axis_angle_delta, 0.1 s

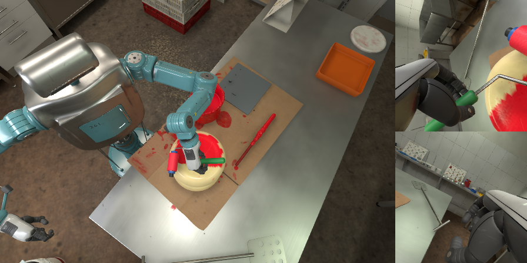R 422 -332 309, 24 36 -90, 91 23 34, 17, tips 17 24 107, 17 70 108, 6 44 74. L 539 237 339, 19 47 -86, -80 58 14, 15, tips 16 -30 124, 22 -60 125, 4 -60 125. Base. Camera 670 84 1160, -28 24 -93, 58 82 4

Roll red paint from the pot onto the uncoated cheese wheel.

right position: 0.0 0.0 0.0; gripper: 1.8; thumb: 0.0 0.0 0.0; index: 0.0 -0.1 0.0; middle: 0.0 0.0 0.0
left position: 1.8 -0.5 -1.2; rotation: -0.10 -0.92 -0.38 0.3; gripper: 0.0; thumb: 0.1 -2.1 -0.8; index: -0.1 1.4 -0.5; middle: 0.0 0.7 -0.3
base: 0.0 0.0 0.0
